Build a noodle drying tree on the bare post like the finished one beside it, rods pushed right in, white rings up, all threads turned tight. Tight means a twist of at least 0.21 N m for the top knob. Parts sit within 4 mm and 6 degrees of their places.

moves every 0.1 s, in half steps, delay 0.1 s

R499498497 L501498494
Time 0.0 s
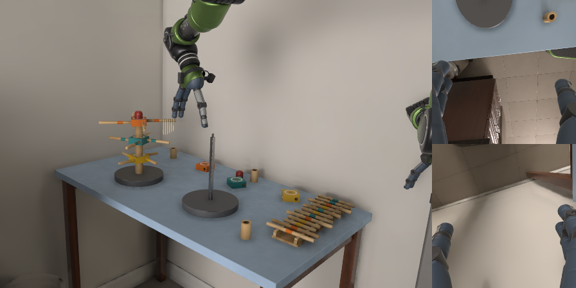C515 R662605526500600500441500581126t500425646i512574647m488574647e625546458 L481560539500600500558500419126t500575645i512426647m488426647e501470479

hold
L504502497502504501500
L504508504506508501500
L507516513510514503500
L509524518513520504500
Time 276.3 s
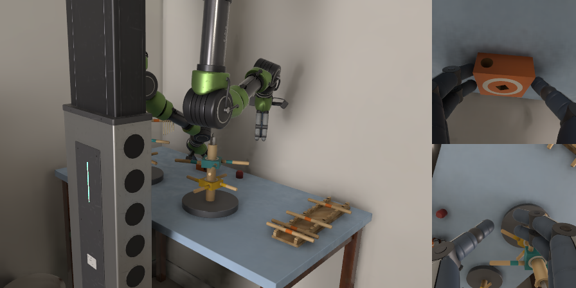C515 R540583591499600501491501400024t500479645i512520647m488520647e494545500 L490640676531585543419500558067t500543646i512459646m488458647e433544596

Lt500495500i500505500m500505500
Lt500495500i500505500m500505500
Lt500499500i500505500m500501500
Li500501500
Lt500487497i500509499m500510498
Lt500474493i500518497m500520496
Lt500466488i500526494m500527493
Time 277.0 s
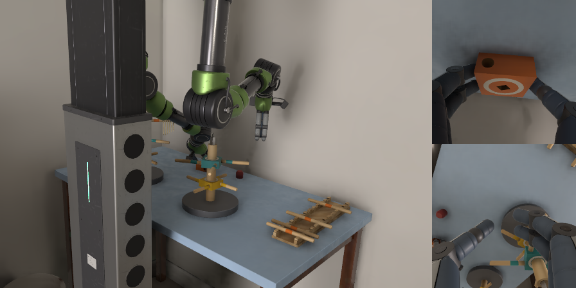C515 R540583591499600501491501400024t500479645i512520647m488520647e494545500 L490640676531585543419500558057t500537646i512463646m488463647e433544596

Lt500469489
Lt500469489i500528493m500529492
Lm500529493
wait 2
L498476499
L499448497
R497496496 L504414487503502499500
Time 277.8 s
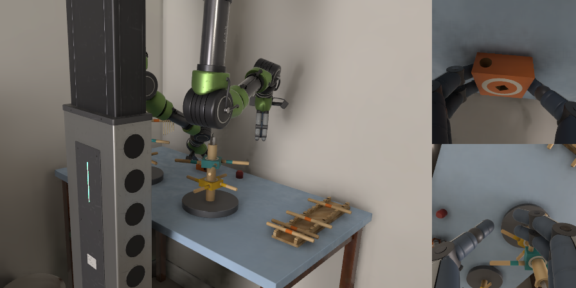C515 R540583591499600501491501400024t500479645i512520647m488520647e494545500 L490640676531585543419500558054t500534644i512463646m488463646e432544596

R497492496 L511394470502506501500
R496490494498500499500 L520390438504512502500
R498488495 L527394409503518504500
R497488496497500501500 L531402388504522504500
R499490497 L531404379503526504500
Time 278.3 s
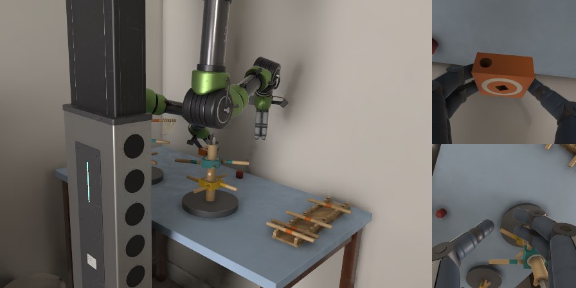C515 R540582590499600501491500400024t500479645i512520647m488520647e494545500 L493619667532584543422498563054t500534644i512463646m488463646e421545586

R497492496 L530406376504528502500
L526406377502528501500
R497496496 L524406376502528501500
R498496499 L519406376499530502500
L518406375499532502500
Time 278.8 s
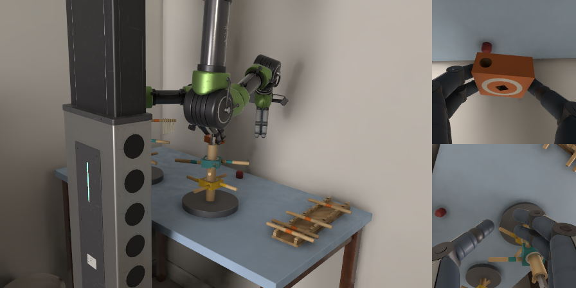C515 R539580590499600500491500400024t500479645i512520647m488520647e495545501 L500598641538584538436495577054t500534644i512463646m488463646e407545582

L511408374498532499500
R498502499 L507408374498534499500
R498504499 L501410371499536497500
R498506499 L495412370497536496500
R500506500 L490418368496536498500
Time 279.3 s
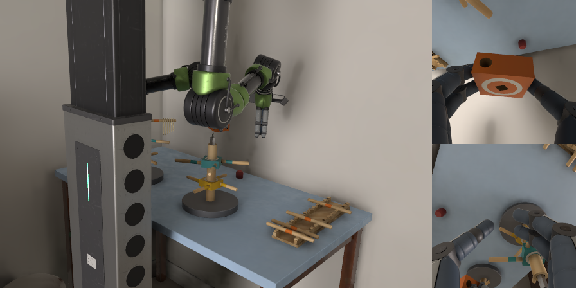C515 R540580590499600500491500400024t500479645i512520647m488520647e495545501 L502578613546584527456495590054t500534644i512463646m488463646e399543587

R500506500503500499500 L484428371494532499500
R502508501 L481440377494528499500
R500510500 L482460397494522499500
R499510502 L488480420494518499500
R499506502 L494494450
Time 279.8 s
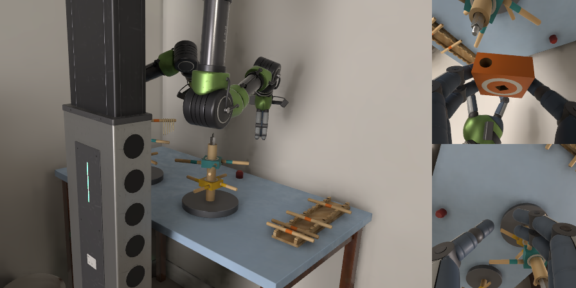C515 R540582590499600501491501400024t500479645i512520647m488520647e494545501 L499563587552584514478498597054t500534644i512463646m488463646e399543595

R499502502501500498500 L497498474497506501500
Lt500470491
L499500497
hold
B500499501
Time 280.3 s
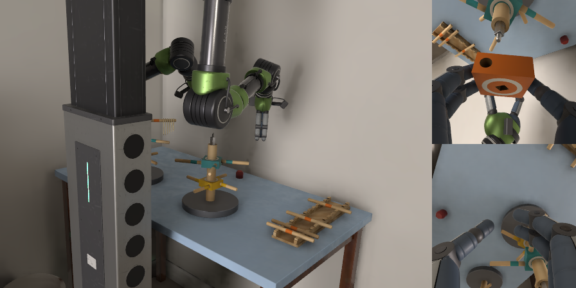C515 R540583591500600501491501400024t500479645i512520647m488520647e494545501 L499562580552585509482500598054t500534644i512463646m488464646e401543596

B496495511
B490487528
B486480541
R499498488502500501500 B486479541
B489485529
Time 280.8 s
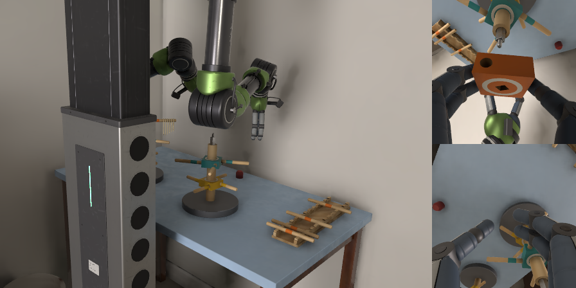C515 R536583592500600501500501400024t500479645i512520647m488520647e498545498 L495563578551585514474500596054t500534644i512463646m488464646e397543586

hold
hold
hold
hold
hold
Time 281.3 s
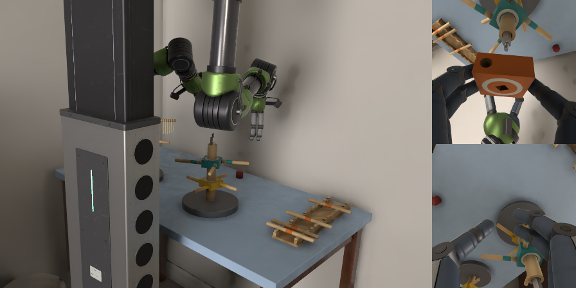C515 R535583592499600501503501400024t500479645i512520647m488520647e501545496 L495563576551585516470500595054t500534644i512463646m488464646e396543579

hold
hold
hold
hold
hold
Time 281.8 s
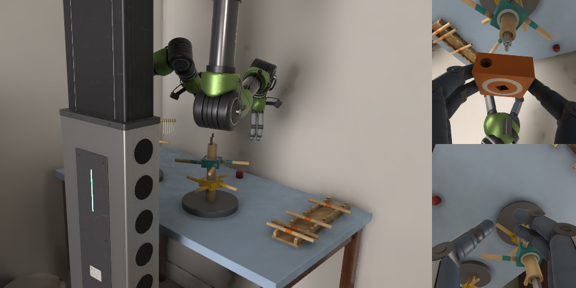C515 R535583591499600501503501400024t500479645i512520647m488520647e501545496 L495562575551585516470500596054t500534644i512463646m488464646e396543579

hold
hold
L503512499
L506528501498502499500
L511542505
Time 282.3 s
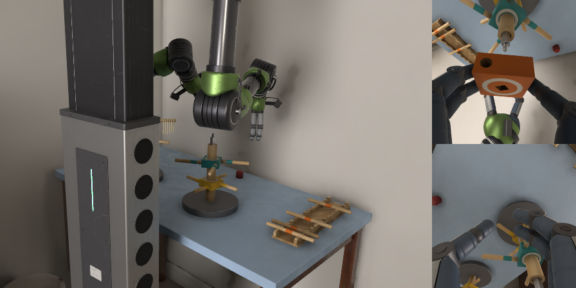C515 R535583592499600501503501400024t500479645i512520647m488520647e501545496 L495564576550585516470500596054t500534644i512463646m488464646e396543579

L510546507498502499500
L506542505498502499500
L502534501
L500526500
L499520497
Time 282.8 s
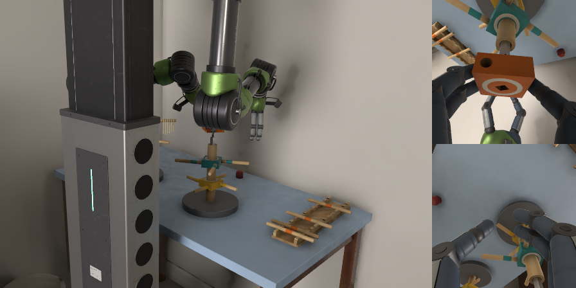C515 R535583592499600501503501400024t500479645i512520647m488520647e501545496 L497573577551585514472502596054t500534644i512463646m488464646e394543579

L499518497
L499518497
L498518499
L498518499
L498518499
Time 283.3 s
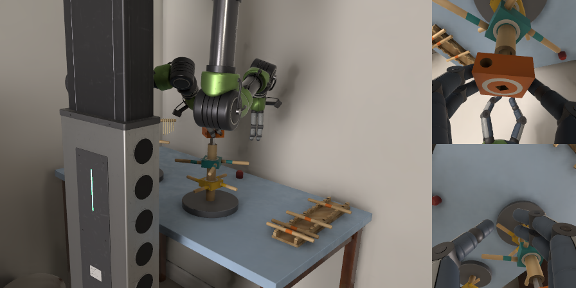C515 R535583591499600501503501400024t500479645i512520647m488520647e501545496 L497577577551585514472502596054t500534644i512463646m488464646e393542579

L498516499
L499510497
hold
hold
hold
L498512499
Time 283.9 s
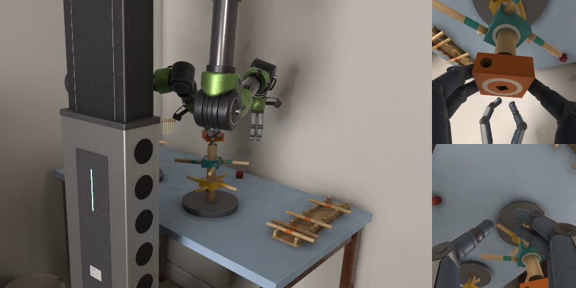C515 R535583591499600501503501400024t500479645i512520647m488520647e501545496 L497580577551585514472502596054t500534644i512463646m488464646e392542579

L498524499
L498526499
L499520497t500477494i500521495m500522495
Lt500492499i500507499m500508499
Lt500501500i500499500m500499500
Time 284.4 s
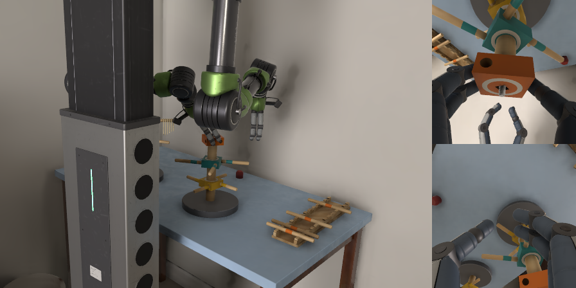C515 R535583591499600501503501400024t500479645i512520647m488520647e501545496 L497584577551585514472502596054t500534644i512463646m488464646e392542579

L498502499t500502500i500498500m500498500
Lt500503500i500497500m500497500
Lt500503500i500496500m500496500
Lt500508500i500494500m500494500
Li500496500m500496500
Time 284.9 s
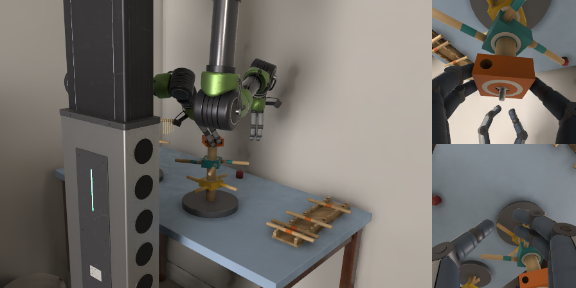C515 R535583591499600501503501400024t500479645i512520647m488520647e501545496 L497584577551585514472502596061t500538645i512460646m488460647e392542579

Lt500505501
hold
hold
hold
L488480496
R501500498 L475458492
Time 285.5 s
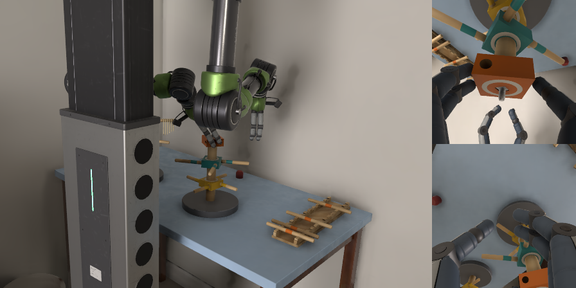C515 R535583591499600501503501400024t500479645i512520647m488520647e501545496 L497584577551585514472502596071t500545646i512456646m488457647e392542579

R513506495500504500500 L462432488
R530516493498510499500t500504500i500496500m500496500 L460420487499502502500t500496500i500504500m500504500
R563536485497522501500t500504499i500496499m500497499 L487430494499506506500t500488500i500512500m500512500
R597554476496530500500t500513495i500489496m500490497 L525452504500512513500i500512500m500512500
R617564471496536500500t500504499i500497499m500497499 L563476513501516516500t500488500i500512500m500512500
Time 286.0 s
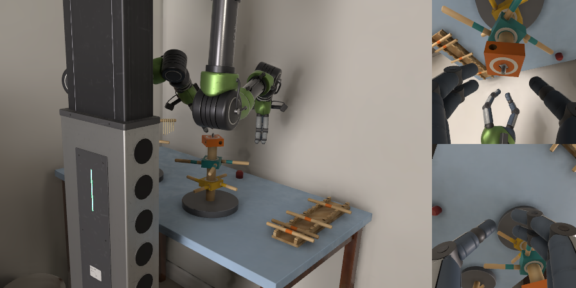C515 R542587590499600500495500400018t500482645i512516646m488517646e500545497 L492571575550586512474501597059t500538646i512463646m488463647e389541582

R625568468496538500500t500510496i500492497m500492497 L584490519500520518500t500488500i500512500m500512500
R626568467496540500500t500498502i500501501m500501501 L595498525499522520500t500487500i500512500m500512500
R627566465494540499500t500495503i500504502m500503502 L599500529497522519500t500487500i500512500m500512500
R625564464494540499500 L599502534497522519500t500496499i500503500m500503500
R624564461496538498500 L600502536497524519500t500486495i500510497m500511497
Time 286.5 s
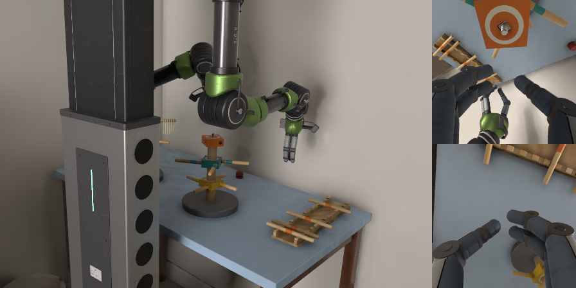C515 R569602583497600497467496406011t500486645i512513646m488514646e504545505 L510569580538592504489500599024t500520646i512480647m488480647e408545573

R622566460496538498500 L602502537499524520500t500498500i500502500m500501500
R619568459496536498500m500501500 L601500539498526521500t500488496i500509497m500509497
R612568459496534498500 L598498537497524519500t500503502i500500501m500500501
R599568462496530498500 L591498536497524519500t500495498i500504499m500505499
R569566469498522499500 L576498531497520514500t500506503i500498502m500498502
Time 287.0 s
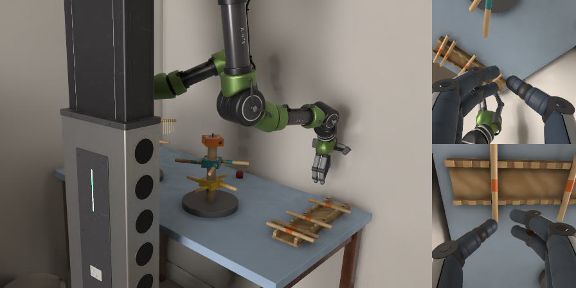C515 R595617574495600495442493419015t500483646i512516647m488516646e516545514 L533570588523597496508502600010t500512644i512486645m488486645e434544571

R539558479498514499500 L556498526498516513500t500504502m500498501
R514538489 L532496516
L511496505499504502500
R496502498
R496498500501500498500
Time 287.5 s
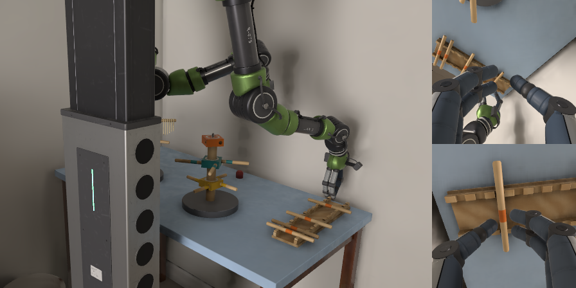C515 R603627571495600494436492424015t500483646i512516647m488516646e523543518 L543570593515599493517504599015t500516646i512484647m488484646e448540573

hold
hold
hold
hold
R497498501
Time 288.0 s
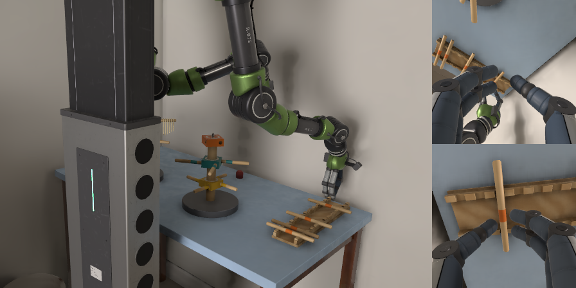C515 R603627571495600495436493424015t500483646i512516647m488516646e523543518 L543570593515599493517504599015t500517646i512484647m488484646e448540573

hold
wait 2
R498508499
R498520499
R496530500
R496534500
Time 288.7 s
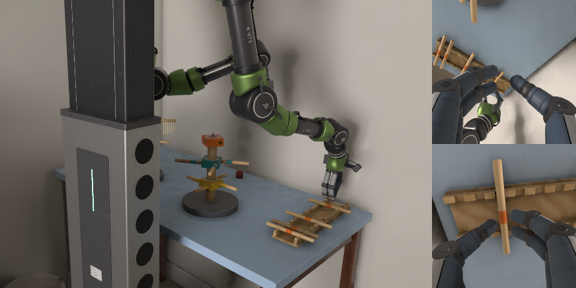C515 R603629571495600495436493424015t500483646i512516647m488516646e524543518 L542570593515599493517504599015t500517646i512484647m488484646e448540573

R496536500
R498536499t500501500
R498528499t500505498i500497499m500497499
R498520499t500501500i500499500m500500501
R497510501m500499500
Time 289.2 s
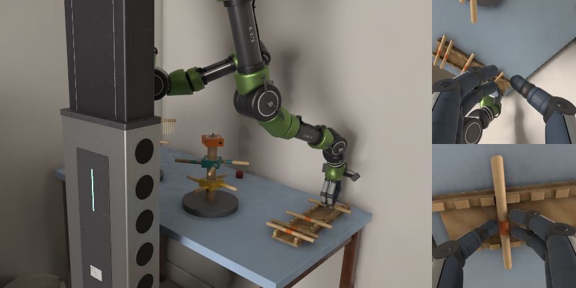C515 R602637571495600495436493424012t500486645i512515646m488515646e527542520 L543570593515599493517504599015t500517646i512484647m488484646e448540573

hold
hold
hold
Rt500505500i500495500m500495500
hold
Rt500506500i500495500
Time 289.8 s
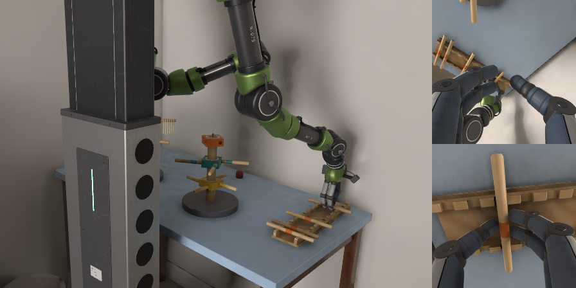C515 R602638571495600495436493424010t500486646i512513647m488513647e528542521 L542570593515599493517504599015t500517646i512484647m488484646e448540573

Rt500503498i500498499m500498499
Rt500507496i500495497m500495497
Rt500511494i500491496m500492496
R498498499t500512494m500491496
hold
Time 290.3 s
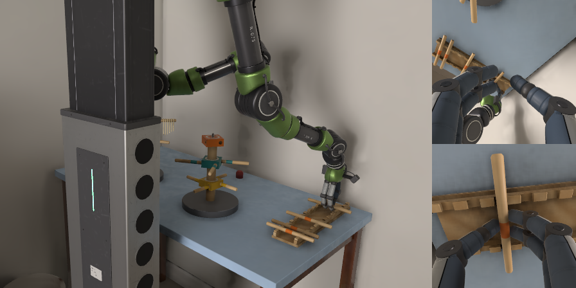C515 R602638571495600495436493424007t500488645i512512646m488512646e528542521 L543570593515599493517504599015t500517646i512484647m488484646e448540573

Rt500510496
hold
Ri500491496
hold
hold
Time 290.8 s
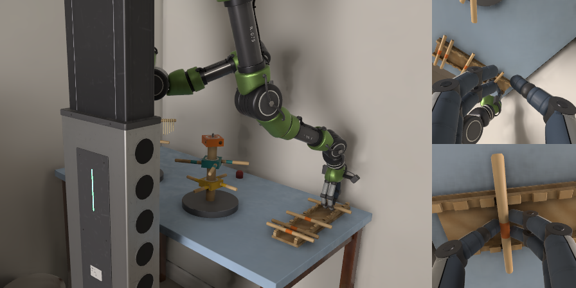C515 R602638571495600495436493424007t500488645i512512646m488512646e528542521 L542570593515599493517504599015t500517646i512484647m488484646e448540573

hold
hold
R496496498
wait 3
R498478499
R497454501 L496498503
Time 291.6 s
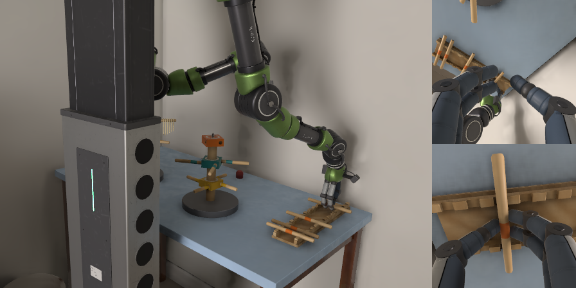C515 R602638571495600495436493424007t500488645i512512646m488512646e527542520 L542570593515599493517504599015t500517646i512484647m488484646e448540573

R495422502 L495496511499504502500
R486400506501500498500 L489492521500506504500
R470386516504496497500 L487486536498512508500
R450384524506494496500 L486484547499514511500
R432388533511492496500 L486486555499516511500
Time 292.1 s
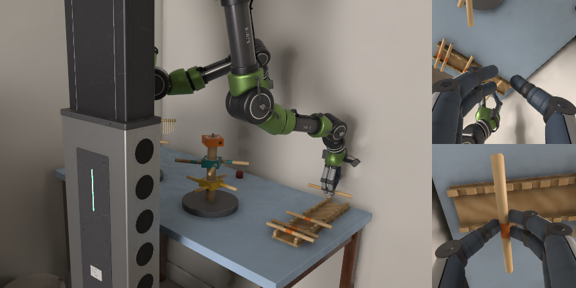C515 R601622572497600496436494423007t500488645i512512646m488512646e520544516 L541569596513599493520505598015t500517646i512484647m488484646e449539575

R423392538513492493500 L488492561499516511500
R421400541515490492500 L491498563499518511500
R426410541515490492500 L493504564500518509500
R440428540513488495500 L496508558501516507500
R454446533510488498500 L500510549500512504500
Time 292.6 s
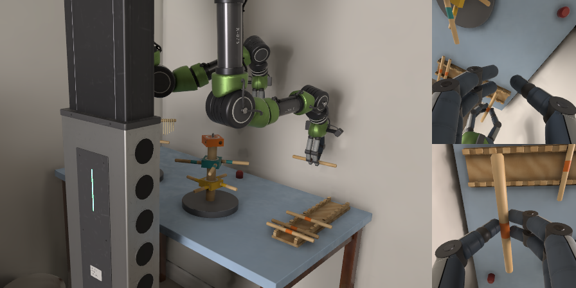C515 R586599581502600505441505419007t500488645i512512646m488512646e508545509 L539568609503600491532508595015t500517646i512484647m488484646e452538579

R473468522 L500508531501508503500
R486484511503496499500 L499504515
hold
hold
hold
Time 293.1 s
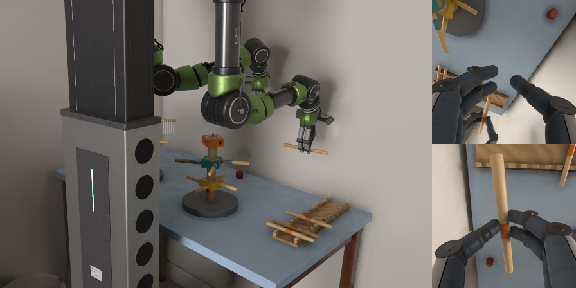C515 R580592586503600509446510417007t500488645i512512646m488512646e505545507 L540569616500600491537509592015t500517646i512484647m488484646e453537582

hold
hold
L496498500
hold
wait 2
B500499504
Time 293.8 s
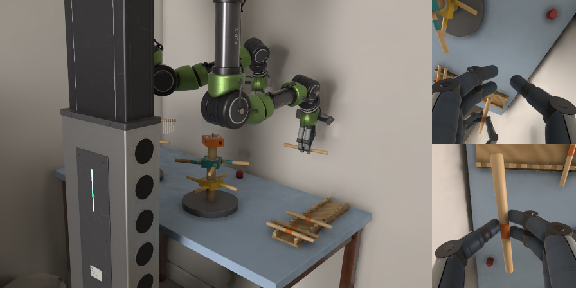C515 R580592586503599510446510417007t500488645i512512646m488512646e505545507 L539569616500600491537508592015t500517646i512484647m488484646e453537582

B500497515
B501495530
B501492545
B502490557
B502488565
